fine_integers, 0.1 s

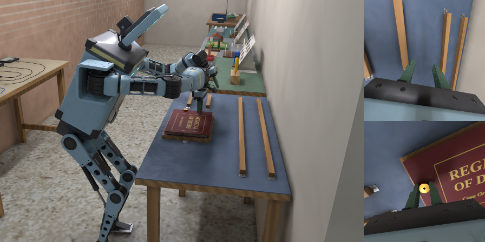R 502 142 56, 1 -1 -100, -16 -99 1, 24. L 563 360 129, 45 10 -89, 87 -24 42, 44. Base. Camera 639 -1756 778, -11 92 -39, 99 14 4
50183,14194,5605,31223,-2537,184,2441,56310,36001,12902,22308,17877,6260,4363,0,0,0

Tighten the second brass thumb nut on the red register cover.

50082,14216,5609,29667,-10011,278,27,56298,35994,12877,22311,17880,6261,4363,3,-8,-1
